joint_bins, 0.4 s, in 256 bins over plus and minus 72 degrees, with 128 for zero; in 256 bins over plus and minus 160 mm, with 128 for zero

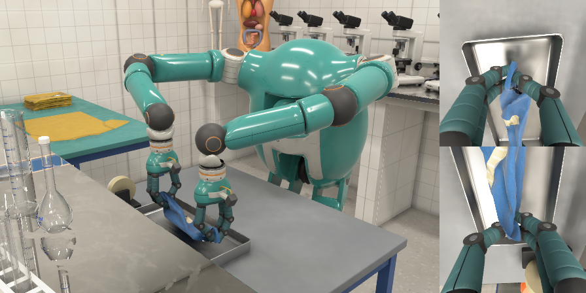R joints 102 62 -87 95 -88 74 -104, 530 -195 58, 0 1 -100, 93 -36 0, 0, tips 0 -9 147, 12 3 147, -12 4 148. L joints 107 23 -85 52 -86 79 24, 600 0 47, 0 1 -100, 89 -46 -1, 0, tips 0 6 146, 12 -6 147, -12 -6 148. Torso joints 418. Base. Camera 1352 458 556, -82 -48 -31, -50 86 -1

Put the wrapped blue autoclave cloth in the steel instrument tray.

124 126 127 126 125 124 128 0 128 128 128 128 128 128 128 128 128 125 126 127 125 127 125 126 0 128 128 128 128 128 128 128 128 128 128 128 128 128
